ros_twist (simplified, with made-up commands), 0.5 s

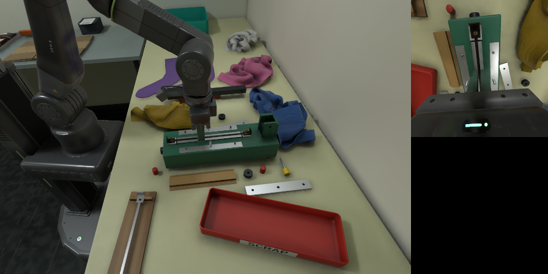R 521 -80 84, 0 0 -100, -20 98 0, 5. Base. Camera 597 -527 529, -10 70 -71, 99 10 -4

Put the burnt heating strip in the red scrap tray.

twist: {linear: {x: 0.027, y: -0.039, z: 0.125}, angular: {x: 0.00, y: 0.00, z: -0.07}}
gripper: {position: 0.005}
cmd_vel: {linear: {x: 0.000, y: 0.000}, angular: {z: 0.000}}
